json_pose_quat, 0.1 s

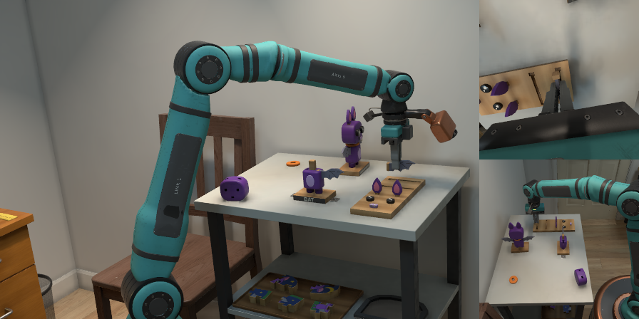R 542 -562 63, 1 0 -100, 98 -18 1, 5. Camera -1239 -808 642, 89 36 -28, 35 -93 -10
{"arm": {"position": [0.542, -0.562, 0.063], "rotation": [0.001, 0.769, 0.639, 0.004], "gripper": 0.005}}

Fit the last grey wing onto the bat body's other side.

{"arm": {"position": [0.535, -0.546, 0.118], "rotation": [0.000, 0.678, 0.735, 0.004], "gripper": 0.000}}
